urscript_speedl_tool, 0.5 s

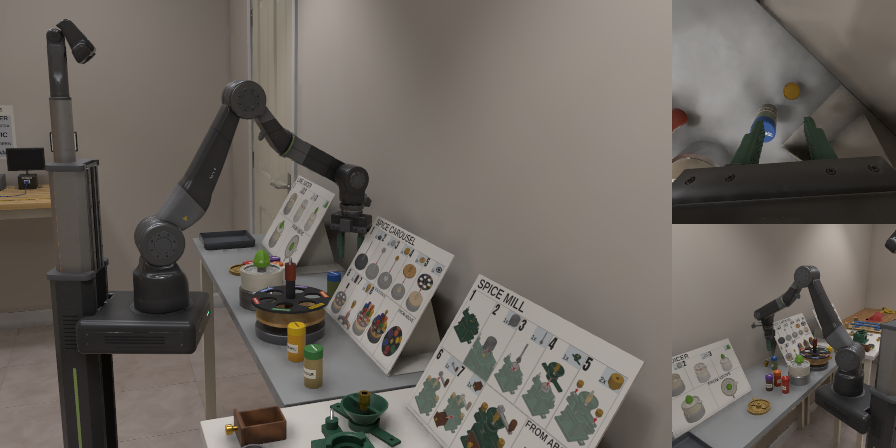R 51 504 1792, 0 100 0, 90 0 -44, 47. Camera 641, 0 22 97, 100 -2 0

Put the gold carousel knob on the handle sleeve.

speedl(in_tool([0.033, 0.029, 0.126, 0.00, 0.00, 0.00]), a=5)
rq_move(147)
